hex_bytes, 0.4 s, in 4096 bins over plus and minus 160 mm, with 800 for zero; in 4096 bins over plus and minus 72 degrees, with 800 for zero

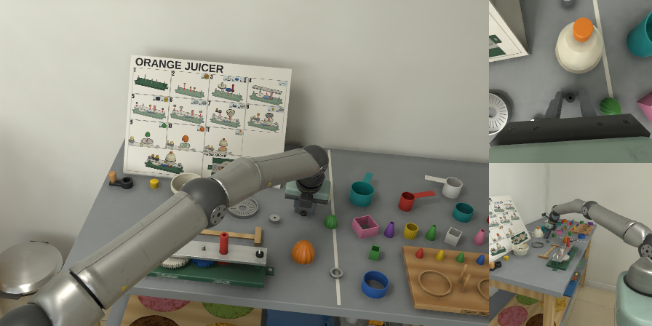R 217 972 1133, 5 95 31, 98 0 -18, 31. Base. Camera 990, 3 59 81, 100 -5 0

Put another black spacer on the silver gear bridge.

800800800800800800DC9800800800
